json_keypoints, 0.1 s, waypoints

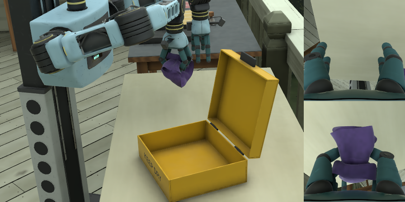R 354 96 936, 0 0 -100, -99 15 0, 19, tips 18 -17 131, 19 18 131, -19 18 131, -19 -19 131. L 399 271 931, 0 0 -100, 37 -93 0, 112, tips 19 66 131, 19 -66 131, -19 -66 131, -19 66 131. Base. Camera 813 -1422 1572, -31 85 -43, 95 32 -6
{"right": {"points": [354.4, 95.8, 1056.4, 373.4, 93.0, 936.4, 335.1, 98.7, 936.5], "thumb": [18.3, -17.3, 131.2], "index": [18.6, 17.5, 130.6], "middle": [-18.6, 18.2, 131.2], "ring": [-18.6, -18.9, 130.9]}, "left": {"points": [399.4, 270.7, 1051.1, 423.3, 209.5, 931.1, 374.6, 331.8, 931.2], "thumb": [18.5, 66.1, 131.5], "index": [18.6, -65.9, 131.2], "middle": [-18.6, -65.8, 131.0], "ring": [-18.6, 65.8, 131.3]}, "base": [0.0, 0.0, 0.000]}

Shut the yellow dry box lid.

{"right": {"points": [354.1, 95.6, 1056.4, 373.2, 93.3, 936.4, 335.4, 98.5, 936.4], "thumb": [18.3, -16.6, 130.7], "index": [18.6, 16.0, 130.4], "middle": [-18.6, 16.3, 130.1], "ring": [-18.6, -17.7, 130.7]}, "left": {"points": [399.2, 270.7, 1051.5, 422.5, 209.4, 931.3, 375.7, 332.6, 931.7], "thumb": [18.5, 66.0, 131.5], "index": [18.6, -65.8, 131.3], "middle": [-18.6, -65.7, 131.1], "ring": [-18.6, 65.7, 131.4]}, "base": [0.2, -0.2, 0.000]}
